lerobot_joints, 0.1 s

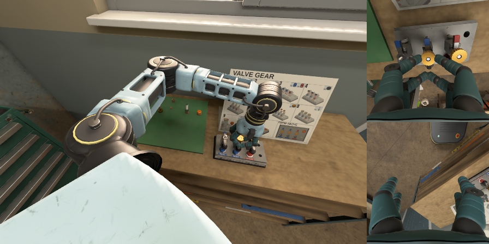R joints -5 135 22 118 -44 80 125, 376 -263 304, 0 0 -100, 0 100 0, 112, tips 19 -66 131, 19 66 131, -19 66 131, -19 -66 131. L joints 84 42 -88 106 -94 89 9, 451 135 110, -1 0 -100, 57 -82 0, 20, tips 20 19 130, 19 -17 131, -19 -5 126, -19 4 125. Torso joints 690. Base. Head 51 50. Camera 102 59 566, 40 50 -77, 78 -63 0
{"right_j1.pos": -5.1, "right_j2.pos": 135.1, "right_j3.pos": 22.3, "right_j4.pos": 118.1, "right_j5.pos": -44.0, "right_j6.pos": 80.2, "right_j7.pos": 125.3, "right_grip.pos": 100, "right_thumb_x.pos": 18.6, "right_thumb_y.pos": -65.8, "right_thumb_z.pos": 131.2, "right_index_x.pos": 18.6, "right_index_y.pos": 65.7, "right_index_z.pos": 131.2, "right_middle_x.pos": -18.6, "right_middle_y.pos": 65.7, "right_middle_z.pos": 131.2, "right_ring_x.pos": -18.6, "right_ring_y.pos": -65.7, "right_ring_z.pos": 131.2, "left_j1.pos": 84.2, "left_j2.pos": 41.7, "left_j3.pos": -87.9, "left_j4.pos": 106.0, "left_j5.pos": -94.5, "left_j6.pos": 89.4, "left_j7.pos": 8.7, "left_grip.pos": 18, "left_thumb_x.pos": 19.6, "left_thumb_y.pos": 18.6, "left_thumb_z.pos": 129.8, "left_index_x.pos": 18.6, "left_index_y.pos": -17.5, "left_index_z.pos": 130.7, "left_middle_x.pos": -18.6, "left_middle_y.pos": -4.8, "left_middle_z.pos": 125.6, "left_ring_x.pos": -18.6, "left_ring_y.pos": 4.5, "left_ring_z.pos": 125.5, "t1.pos": 690.5, "forward.pos": 0.0, "left.pos": 0.0, "turn_left.pos": 0.0, "pan.pos": 50.9, "tilt.pos": 50.1}

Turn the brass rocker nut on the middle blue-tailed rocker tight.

{"right_j1.pos": -5.1, "right_j2.pos": 135.1, "right_j3.pos": 22.3, "right_j4.pos": 118.1, "right_j5.pos": -44.0, "right_j6.pos": 80.2, "right_j7.pos": 125.3, "right_grip.pos": 100, "right_thumb_x.pos": 18.6, "right_thumb_y.pos": -65.8, "right_thumb_z.pos": 131.2, "right_index_x.pos": 18.6, "right_index_y.pos": 65.7, "right_index_z.pos": 131.2, "right_middle_x.pos": -18.6, "right_middle_y.pos": 65.7, "right_middle_z.pos": 131.2, "right_ring_x.pos": -18.6, "right_ring_y.pos": -65.7, "right_ring_z.pos": 131.2, "left_j1.pos": 84.2, "left_j2.pos": 41.8, "left_j3.pos": -87.9, "left_j4.pos": 106.3, "left_j5.pos": -94.4, "left_j6.pos": 89.5, "left_j7.pos": 7.6, "left_grip.pos": 4, "left_thumb_x.pos": 18.2, "left_thumb_y.pos": -15.6, "left_thumb_z.pos": 110.7, "left_index_x.pos": 19.6, "left_index_y.pos": 29.6, "left_index_z.pos": 91.7, "left_middle_x.pos": -18.6, "left_middle_y.pos": 27.2, "left_middle_z.pos": 98.9, "left_ring_x.pos": -18.6, "left_ring_y.pos": -27.5, "left_ring_z.pos": 98.4, "t1.pos": 690.5, "forward.pos": 0.0, "left.pos": -0.1, "turn_left.pos": 0.0, "pan.pos": 50.9, "tilt.pos": 50.1}
